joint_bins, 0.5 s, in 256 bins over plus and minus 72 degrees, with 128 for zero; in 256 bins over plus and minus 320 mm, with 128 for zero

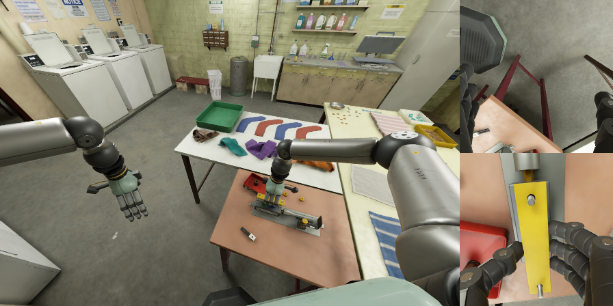R joints 85 46 -113 95 -65 -2 -13, 499 -278 968, -6 3 -100, -87 48 6, 24, tips 0 -22 145, 23 20 146, 0 20 147, -23 20 146. L joints 112 50 -119 111 -73 8 -17, 497 284 1132, 1 0 -100, 97 26 1, 126, tips 0 76 145, 23 -74 147, 0 -74 147, -23 -74 147. Torso joints 925. Base. Camera 138 -13 1656, 72 -12 -69, -16 -99 0

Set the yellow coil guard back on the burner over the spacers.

128 128 128 128 128 128 127 51 128 125 129 128 130 128 128 130 128 128 130 128 128 128 128 128 128 128 128 255 128 128 128 128 128 128 128 128 128 128 128 128 128 128 128 128
